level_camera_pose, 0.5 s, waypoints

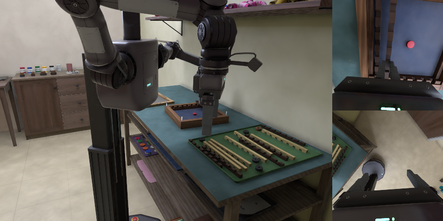R 110 218 536, 0 100 0, -31 0 -95, 110. L 260 517 1634, 1 100 -3, -95 0 -30, 12. Base. Camera 608, 0 34 94, 100 0 0
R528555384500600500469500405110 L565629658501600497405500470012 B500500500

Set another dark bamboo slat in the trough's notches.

R527555384500600500469500405110 L565632658501600497405500470000
